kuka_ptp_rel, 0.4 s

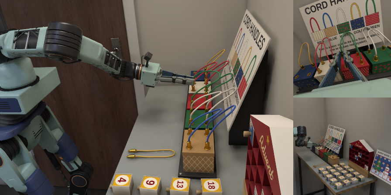R joints 32 80 58 121 1 -81 123, 664 134 161, 98 2 -21, 2 -100 -1, 10. Torso joints 414. Base. Camera 725 -816 584, -22 86 -45, 98 19 -11

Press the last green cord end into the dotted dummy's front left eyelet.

PTP_REL {A1 -2.88, A2 5.88, A3 -5.64, A4 -4.29, A5 -10.49, A6 -5.70, A7 3.67}
GRIP(0.2)
